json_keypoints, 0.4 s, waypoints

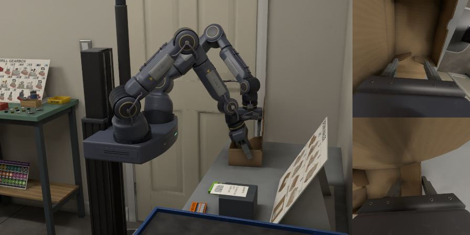R 526 -11 55, 39 16 -91, 14 -98 -11, 55. L 496 170 76, 1 0 -100, -100 -10 -1, 70. Base. Camera 775 -1659 684, -31 91 -28, 95 32 -3
{"right": {"points": [479.4, -29.9, 164.3, 520.6, 25.9, 59.4, 530.9, -48.2, 51.0]}, "left": {"points": [494.3, 170.8, 196.3, 450.6, 166.0, 75.8, 540.6, 174.8, 76.8]}, "base": [0.0, 0.0, 0.000]}

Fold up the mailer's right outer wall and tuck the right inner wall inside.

{"right": {"points": [477.6, -27.3, 135.4, 539.0, -3.4, 33.4, 542.4, -39.5, 33.5]}, "left": {"points": [492.7, 174.1, 184.8, 447.0, 169.9, 65.0, 537.8, 178.6, 64.7]}, "base": [0.0, 0.1, 0.000]}
